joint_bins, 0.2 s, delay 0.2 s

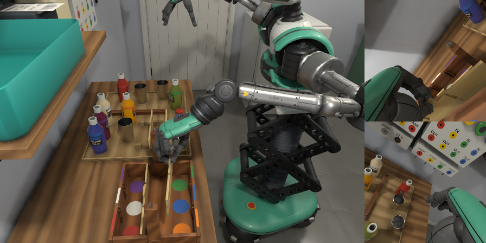R joints 126 25 -76 100 -99 100 -107, 484 -3 371, 0 0 -100, 100 0 0, 96, tips 15 -12 123, 21 106 124, 4 106 125, -13 107 122, -28 104 102. L joints 96 117 -80 119 71 -53 13, 409 565 186, 8 27 -96, -98 -14 -12, 0, tips 15 -42 124, 23 -55 125, 7 -55 125, -10 -42 56, -22 -42 51. Torso joints 193. Base. Camera 299 1026 641, 14 -80 -58, -99 -17 0

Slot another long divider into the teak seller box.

128 128 128 128 128 128 128 255 128 128 128 128 128 128 128 128 128 128 128 128 128 128 128 126 127 124 125 127 133 129 0 128 128 128 128 128 128 128 128 128 128 128 128 128 128 128 128 128 128 128
